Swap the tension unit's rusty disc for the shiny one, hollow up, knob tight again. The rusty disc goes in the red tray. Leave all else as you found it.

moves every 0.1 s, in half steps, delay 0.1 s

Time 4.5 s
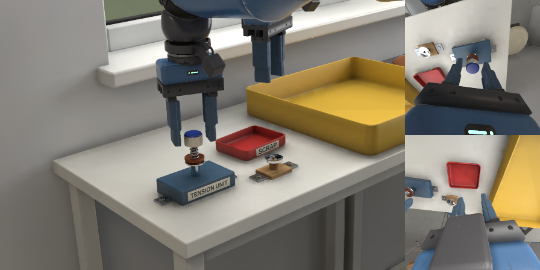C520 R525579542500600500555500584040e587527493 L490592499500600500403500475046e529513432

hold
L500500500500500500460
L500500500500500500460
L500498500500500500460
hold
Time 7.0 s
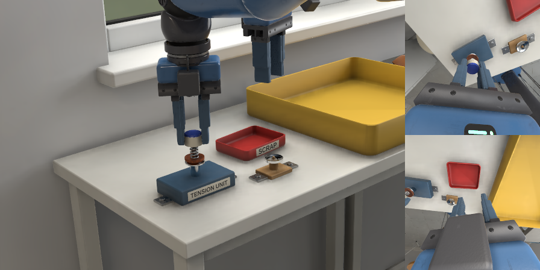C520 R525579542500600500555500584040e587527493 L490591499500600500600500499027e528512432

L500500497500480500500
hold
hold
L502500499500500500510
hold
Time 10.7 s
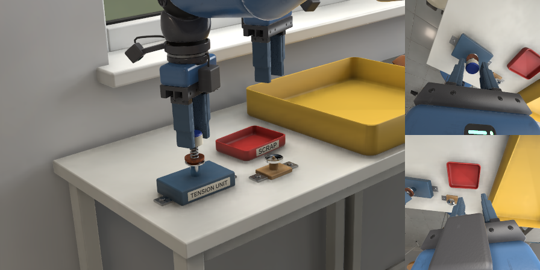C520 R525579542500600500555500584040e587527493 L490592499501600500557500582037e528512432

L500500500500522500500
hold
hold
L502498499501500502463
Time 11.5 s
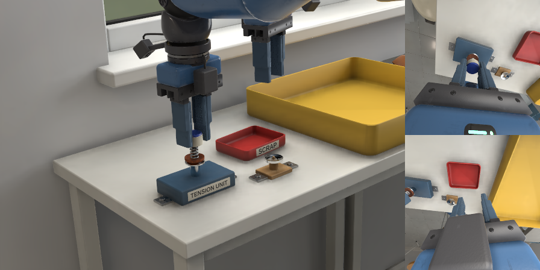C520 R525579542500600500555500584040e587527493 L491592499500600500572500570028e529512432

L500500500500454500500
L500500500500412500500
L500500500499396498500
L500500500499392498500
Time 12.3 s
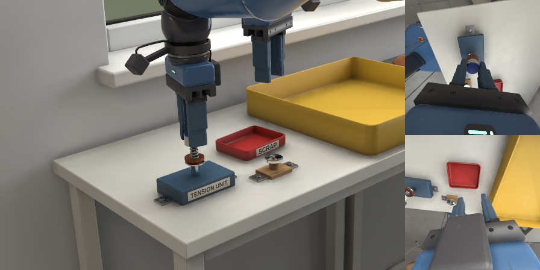C520 R525579542500600500555500584040e587527493 L491591499500600500455500589028e528512432

L499500498500392500500
L499500498500390500500
L500500497500390500500
L500500497500392500500
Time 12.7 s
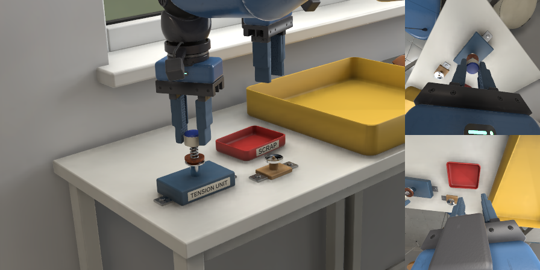C520 R525579542500600500555500584040e587527493 L490591500500600500404500528028e528512432

L502500499500392500500
L502500499500392500500
L502500499500392500500
L500500497500390500500
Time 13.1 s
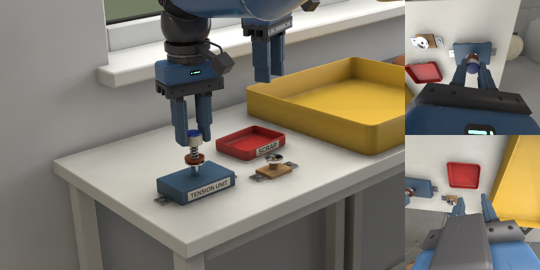C520 R525579542500600500555500584040e587527493 L490591499500600500414500449028e528512432

L502500499500390500500
L502500499500392500500
L502500499500392500500
L502498499500392500500
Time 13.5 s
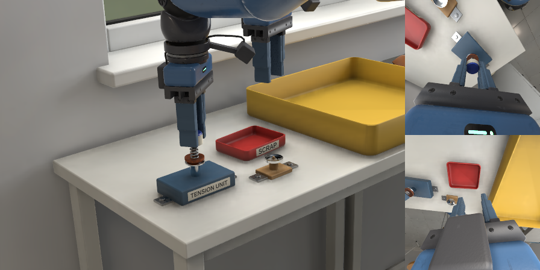C520 R525579542500600500555500584040e587527493 L490591499500600500480500402028e528512432

L502498499500392500500
L502498499500392500500
L502498499500392500500
L502498499500390500500
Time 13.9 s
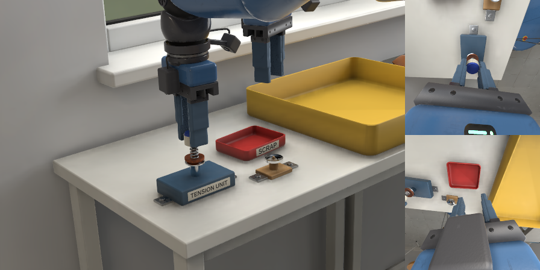C520 R525579542500600500555500584040e587527493 L490591499500600500558500418028e528512432

L502498499500392500500
L502498499500392500500
L500498500500392500500
L500498500500400500500
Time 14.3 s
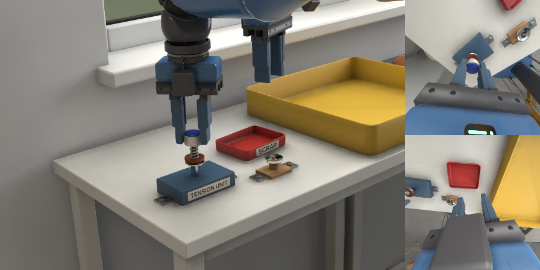C520 R525579542500600500555500584040e587527493 L490591499500600500599500487028e529512432

L500498500500436500500
hold
hold
hold
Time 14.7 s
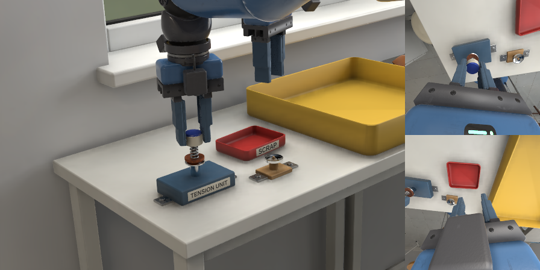C520 R525579542500600500555500584040e587527493 L490591499500600500597500525028e529512432

L500498500500500500510
L500498500500500500509
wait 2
L502500499500524500500
L502500499500568500500
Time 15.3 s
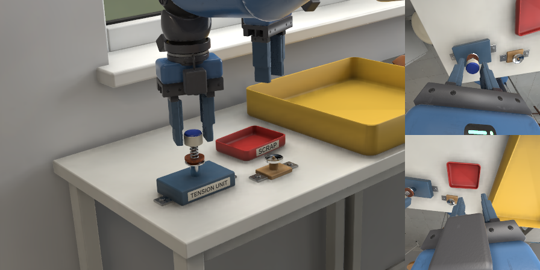C520 R525579542500600500555500584040e587527493 L490591499500600500597500525037e528512432

L500500500500598500500
L500500500500608500500
L500500500500608500500
L502500499500608500500
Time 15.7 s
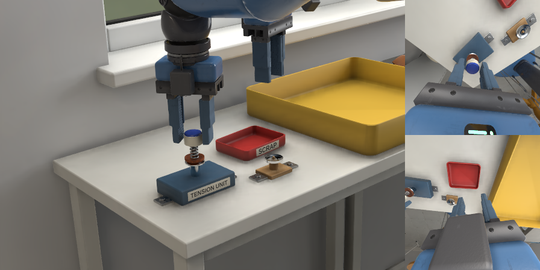C520 R525579542500600500555500584040e587527493 L490591499500600500592500462037e528512432

L500500500500608500500
L500500500500608500500
L500498500500608500500
L502498499500608500500
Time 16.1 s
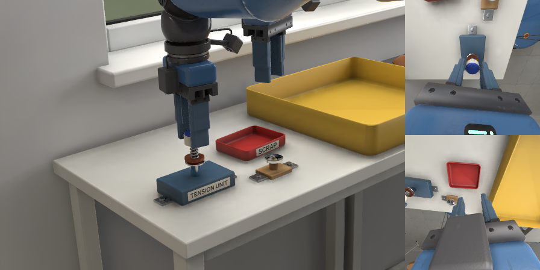C520 R525579542500600500555500584040e587527493 L490591499500600500545500410037e528512432

L502500499500608500500
L500500500498608501500
L500498500498608501500
L500498500500608500500
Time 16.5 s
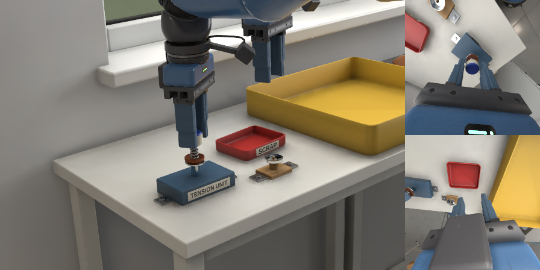C520 R525579542500600500555500584040e587527493 L490591499500600500455500411037e528512432

L500500500500608500500
L500500500500610500500
L500500500500608500500
L499500498500608500500
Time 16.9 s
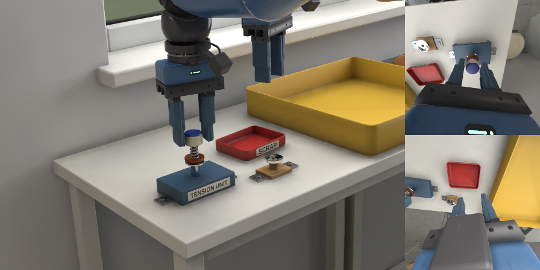C520 R525579542500600500555500584040e587527493 L490591499500600500404500472037e528512432

L502498499500608500500
L502498499500608500500
L500500500500608500500
L500500500500608500500
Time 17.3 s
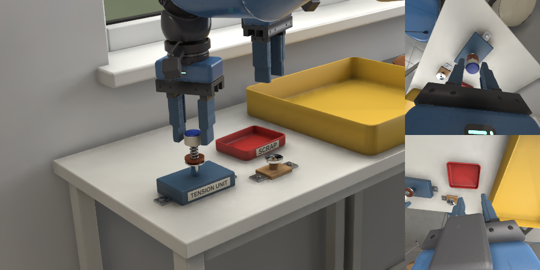C520 R525579542500600500555500584040e587527493 L491591499500600500414500551037e528512432

L500498500500608500500
L500500500500608500500
L500500500501608502500
L500498500501610502500
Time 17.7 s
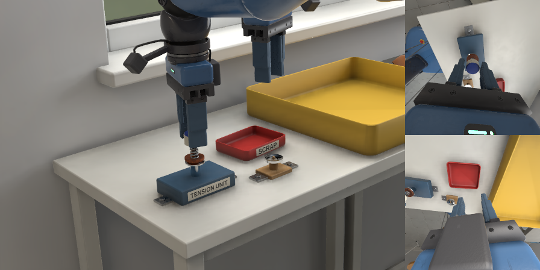C520 R525579542500600500555500584040e587527493 L490591499500600500479500598037e528512432

L502498499500610500500
L502500499500608500500
L500500500500582500500
L500500500500540500500
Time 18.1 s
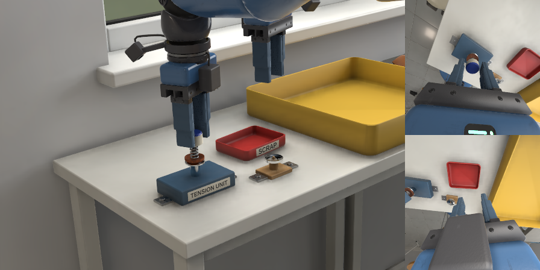C520 R525579542500600500555500584040e587527493 L491591499500600500558500582037e529512432

hold
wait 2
L500500500500500500463
hold
hold
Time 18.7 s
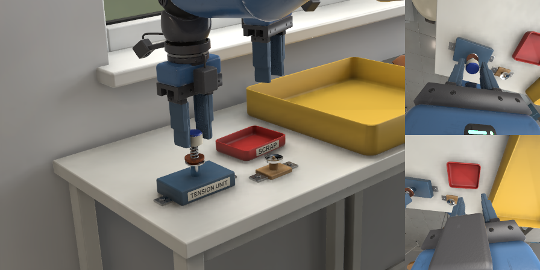C520 R525579542500600500555500584040e587527493 L490591499500600500571500570037e528512432

hold
hold
hold
L500498500500476500500
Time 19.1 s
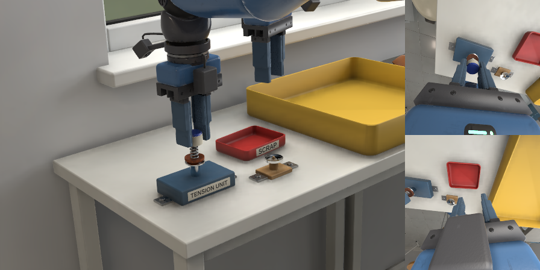C520 R525579542500600500555500584040e587527493 L490591499500600500571500570028e528512432

L500498500500432500500
L500498500500402500500
L500498500500392500500
L500498500500392500500
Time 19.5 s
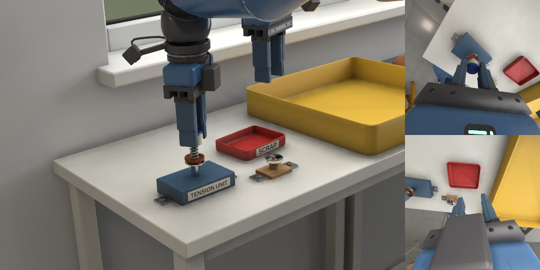C520 R525579542500600500555500584040e587527493 L490591499500600500525500597028e528512432

L500498500500392500500
L500498500500392500500
L502498499500392500500
L502498499500392500500
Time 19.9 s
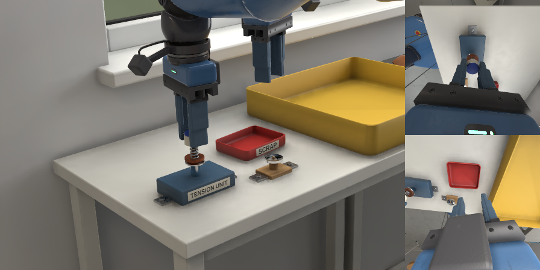C520 R525579542500600500555500584040e587527493 L490591499500600500446500584028e528512432

L502498499500390500500
L500498500500392500500
L500498500500392500500
L500498500500392500500
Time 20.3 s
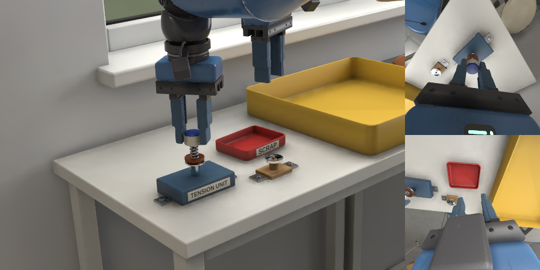C520 R525579542500600500555500584040e587527493 L490591499500600500404500528028e528512432

L500498500500392500500
L502498499500390500500
L502498499500392500500
L502498499500392500500
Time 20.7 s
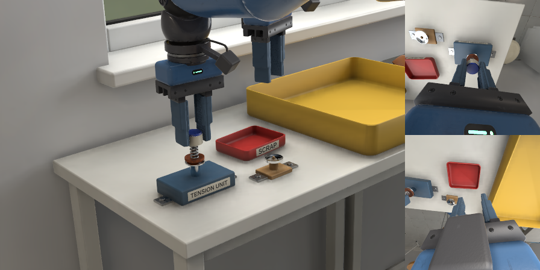C520 R525579542500600500555500584040e587527493 L490591499500600500420500440028e528512432

L502498499500392500500
L502498499500392500500
L500498500500390500500
L500498500500390500500
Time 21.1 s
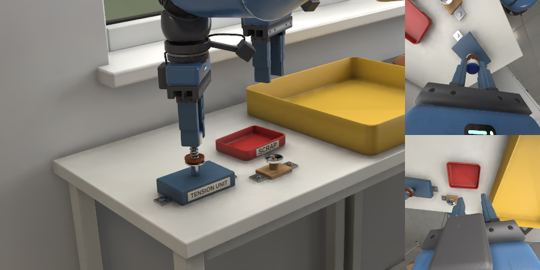C520 R525579542500600500555500584040e587527493 L490591499500600500490500401028e528512432

L500498500500392500500
L500498500500392500500
L502498499500392500500
L502498499500392500500
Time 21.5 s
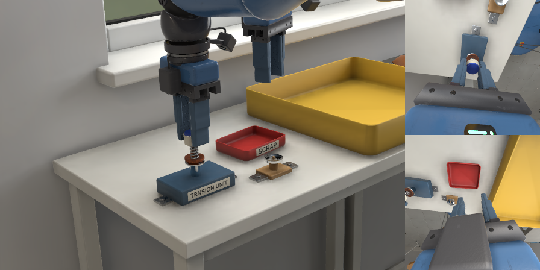C520 R525579542500600500555500584040e587527493 L490591499500600500566500425028e528512432

L502498499500392500500
L500498500500392500500
L500498500500392500500
L500498500500416500500
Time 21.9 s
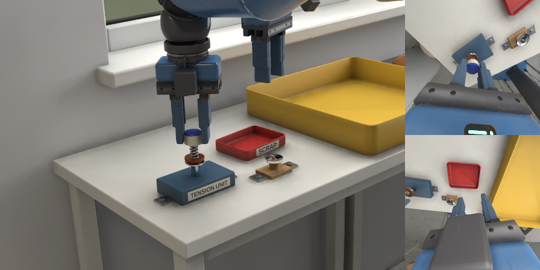C520 R525579542500600500555500584040e587527493 L490591499500600500600500497028e528512432

L500498500500460500500
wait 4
L500496500
hold
hold
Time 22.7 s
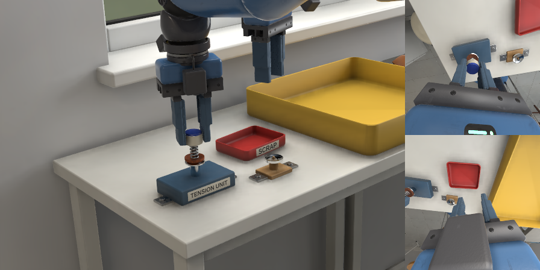C520 R525579542500600500555500584040e587527493 L490591499500600500597500524028e528512432

L500496500501498502510
L500496500501498502509
L500496500500500500500
hold
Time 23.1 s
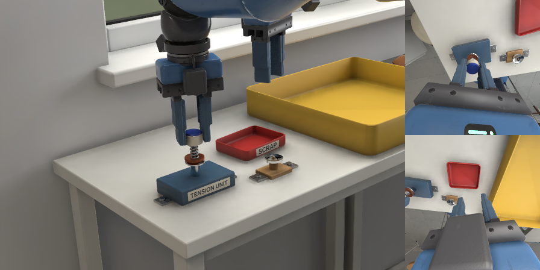C520 R525579542500600500555500584040e587527493 L490591499500600500597500525029e528512432

hold
hold
L502500499500524500500
L502500499500568500500
